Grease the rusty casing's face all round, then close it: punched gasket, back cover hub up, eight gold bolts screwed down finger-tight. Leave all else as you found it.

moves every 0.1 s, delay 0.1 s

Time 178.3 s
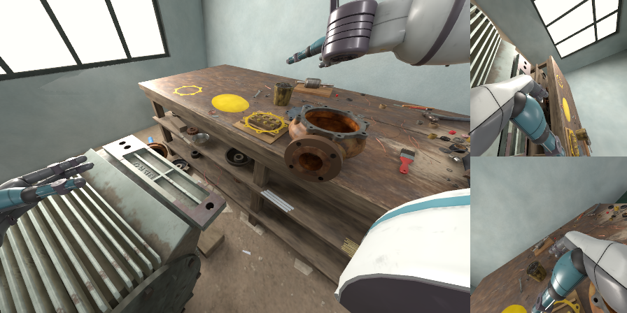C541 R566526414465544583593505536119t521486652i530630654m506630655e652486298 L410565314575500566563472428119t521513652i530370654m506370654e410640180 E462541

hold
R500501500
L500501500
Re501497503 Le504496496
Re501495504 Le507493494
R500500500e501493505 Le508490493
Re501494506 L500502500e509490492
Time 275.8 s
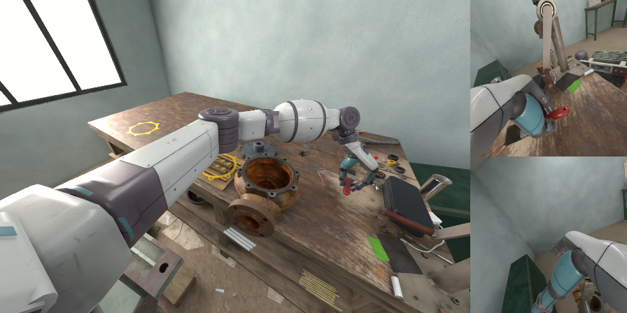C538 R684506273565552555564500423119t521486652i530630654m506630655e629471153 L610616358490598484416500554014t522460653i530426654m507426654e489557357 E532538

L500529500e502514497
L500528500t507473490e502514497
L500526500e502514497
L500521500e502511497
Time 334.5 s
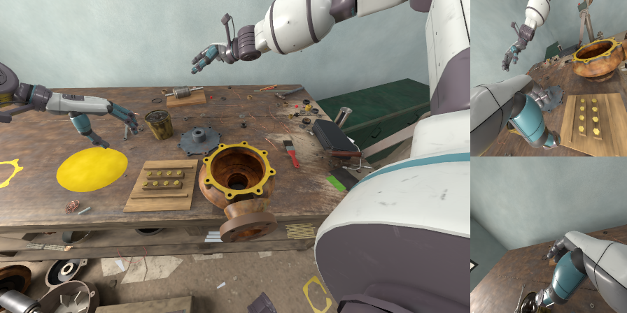C548 R459563437414547479479507598084t521505653i530610654m506610654e591491357 L405585356514599506421515440074t521489653i530395655m506395654e358545232 E462548

R500532484500480504500 L531504530500502503500e515494535
R505534482500481504500 L531505530499502503500e517496536
R507533481500481505500 L531504530499502503500e519497537
R510534480500480505500 L532504530500502503500e520497536
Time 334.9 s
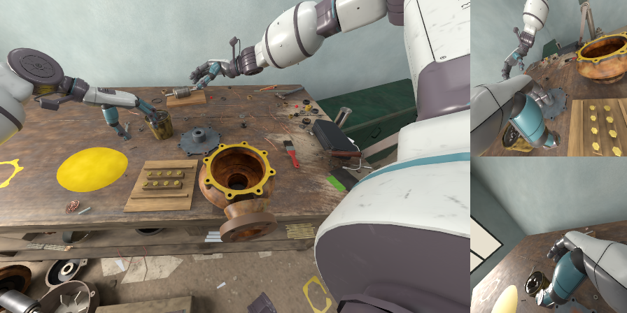C548 R460576429421543457454504589084t521505653i530610654m506610654e587498362 L417587369511599504419511443074t521489653i530395655m506395654e365543247 E462548

R511536479500480505500 L532505530500502503500e522497536
R511539480500483504500 L531505530500502503500e523497534
R510542484499486504500 L530504531500502502500e525496535
R507542489499490503500 L531504530500502502500
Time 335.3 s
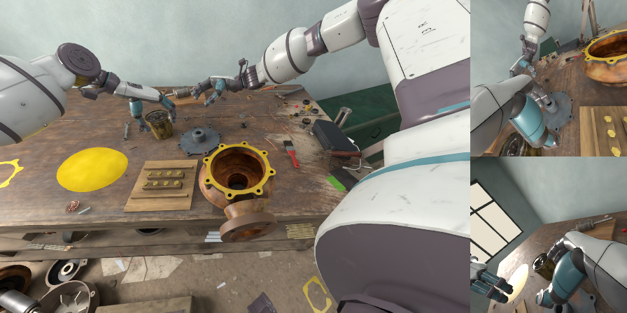C548 R465591420431539439434501575084t521505653i530610654m506610654e583509366 L429589381507600503417507445074t521489653i530395655m506395654e375542261 E462548

R504541493499493502500 L531504530500502503500
R501540497 L532505530499502503500
R500541499 L531506530499502503500e534497533
R500536500 L531507530500502503500e535496532
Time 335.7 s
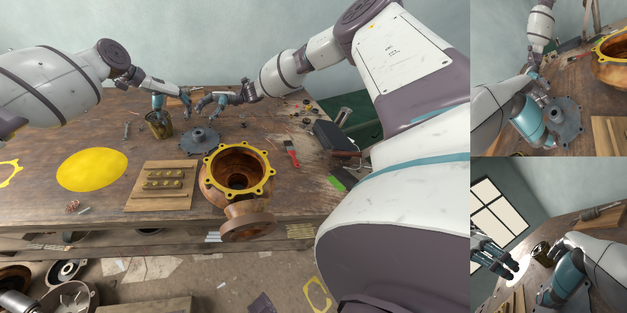C548 R466607418435537434429500570084t521505653i530610654m506610654e577520370 L442591393504600500415504448074t521489653i530395655m506395654e388542276 E462548

R500527500 L530508529500502503500e536497530
R500516499 L527513526500502503500e535502527
L522517521e529506521
L512518512
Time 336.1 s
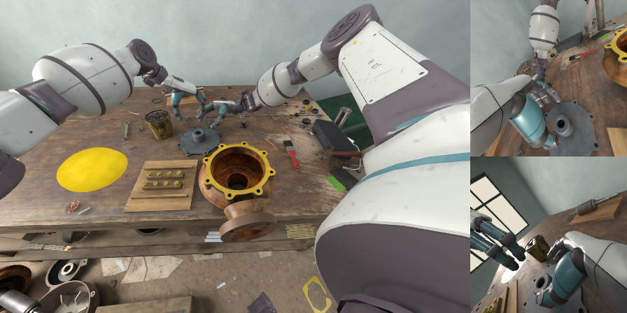C548 R466615418435537434429500570084t521505653i530610654m506610654e574525371 L453596404501600500413500450074t521489653i530395655m506395654e402542287 E462548

L504516504
L499509500
hold
hold
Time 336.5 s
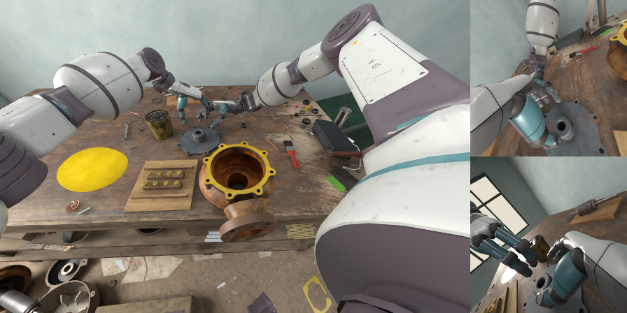C548 R466615418435537434429500571084t521505653i530610654m506610654e575525371 L454601405500600500414500450074t521489653i530395655m506395654e404545288 E462548

hold
R498508496
R495516491
R492521487
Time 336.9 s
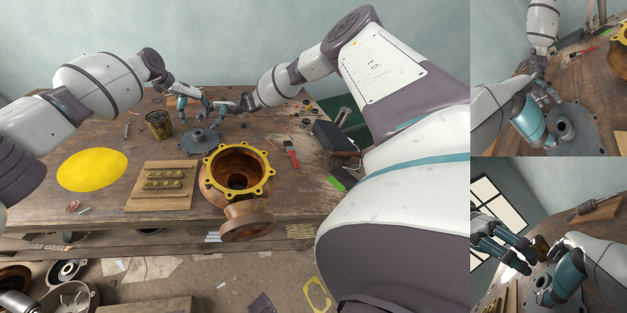C548 R465618417435537434429500571084t521505653i530610654m506610654e574526371 L454601405500600500414500450074t521489653i530395655m506395654e403545288 E462548

R491520487 L499502500
R489517486 L500508500
R488513486 L500515501
R487508486 L500522501
